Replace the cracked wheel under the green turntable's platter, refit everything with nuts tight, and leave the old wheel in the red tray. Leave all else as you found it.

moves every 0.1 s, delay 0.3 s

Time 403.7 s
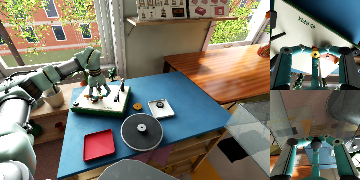C538 R615557281500600500409500541015t500487644i514510644m487510645e638524219 L453613382500600500437500422020t500518632i515492632m485491633e403564332 E524538

Rt503528480 L499497499500502500500t500500499i499500500m501500500
Rt503528480 L499498499500514500500t500502500i501499500m499499500
Rt503528480 L499498499500536500500t500503499i502499499m498499499
Rt503528480 L500499499500556500500t500503500i502499499m497499499
Rt503528480 L500500498500570500500
Rt503528480 L500500498500575500500t500501500
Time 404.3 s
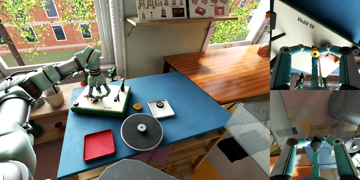C538 R616557281500600500409500541015t500487644i514510644m487510645e638524220 L453612382500600500432500426024t500520632i517491633m484490633e403563332 E524538

Rt503528480 L499500498500578500500i502499500
Rt503528480 L499499499500578500500i501499500
Rt503528480 L499499499500579500500t500500501i501499500
Rt503528480 L500499499500554500500t500495501i495502500m504503500
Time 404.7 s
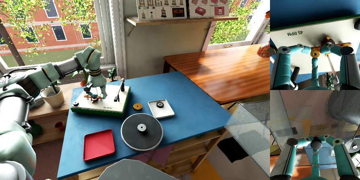C538 R616557281500600500409500541015t500487644i514510644m487510645e638524220 L453613382500600500400500497028t500523632i519490632m481489633e403560332 E524538

Rt503528480 L500499499500510499500
Rt503528480 L500499499500467500500t500495500m504503500
Rt503528480 L500498499500439500500t500500499i499500499m501500499
Rt503528480 L500498499500427500500t500498497i495503496m505503496
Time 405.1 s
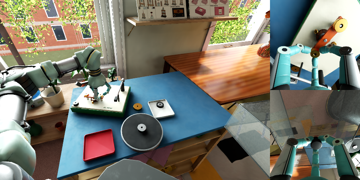C538 R616557281500600500409500541015t500487644i514510644m487510645e638524220 L453613382500600500417500556024t500520633i517490633m483490633e402558332 E524538

Rt503528480 L500497499500423500500t500494496i491505494m509505494
Rt503528480 L499497499500421500500t500492496i489506493m510506493
Rt503528480 L499497499500421500500t500493496
Rt503528480 L499497499500433500500e503507501
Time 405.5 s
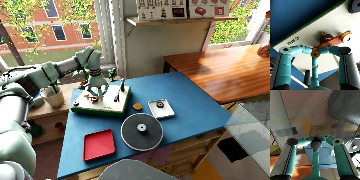C538 R616557281500600500409500541015t500487644i514510644m487510645e638524220 L453613382500600500400500503022t500519632i516491632m484491632e403559332 E524538

Rt503528480 L499497499501455500500
Rt503528480 L499497499501476500500
Rt503528480 Lm509507493
Rt503528480
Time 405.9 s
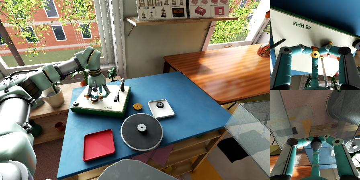C538 R615557281500600500409500541015t500487644i514510644m487510645e638524220 L453613382500600500427500432020t500518632i516492632m485491632e403563332 E524538

Rt503528480
Rt503528480
Rt503528480
Rt503528481 Lt500497498i494502497m505504497
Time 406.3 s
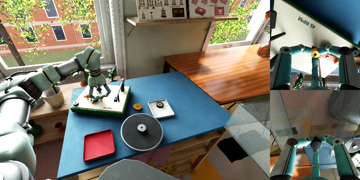C538 R615558281500600500409500541015t500487644i514510644m487510645e638525219 L453613382500600500437500423020t500518632i516492632m485491632e403563332 E524538

Rt503528480 L499497499500501499500t500501500i499500500m501500500
Rt503528480 L499497499500514500500t500502500i501499500m499499500
Rt503528480 L499498498500536500500t500503500i502499500m498499500
Rt503528480 L500499498500556500500i502499499m498499499
Rt503528481 L500500498500570500500
Rt503528481 L500500499500575500500m499499500
Rt503528481 L500500499500578500500
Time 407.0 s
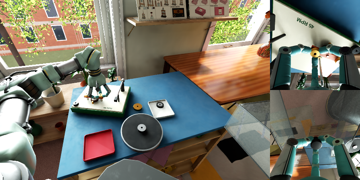C538 R616558281500600500409500541015t500487644i514510644m487510645e638525220 L453613382500600500428500430024t500521632i518490633m483490633e403563332 E524538

Rt503528480 L500499499500578500500
Rt503528480 L499499499500579500500i501499500m499500500
Rt503528480 L499499499500554500500t500495500i496502500m504503500
Rt503528481 L499499499500511500500
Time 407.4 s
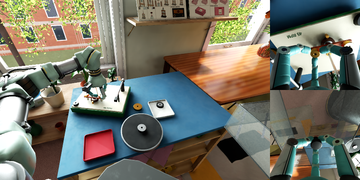C538 R616558281500600500409500541015t500487644i514510644m487510645e638525220 L453613382500600500400500497027t500522632i519490632m482489632e402560332 E524538

Rt503528481 L500499499500468500500
Rt503528481 L500498499500439500500t500500499i499500500m502501499
Rt503528480 L500498499500427500500t500497498i495502497m505504496
Rt503528480 L500497499500422500500t500494496i490505493m509506493
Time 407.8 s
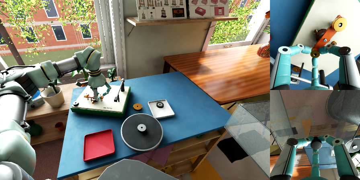C538 R616558281500600500409500541015t500487644i514510644m487510645e638525220 L453613382500600500417500556023t500519632i517491632m483490633e402558332 E524538

Rt503528481 L499497499500421500500t500493496i489506493m510506493
Rt503528481 L499497499500420500500t500493496i491505494
Rt503528480 L499497498500433500500
Rt503528480 L499497498500455500500
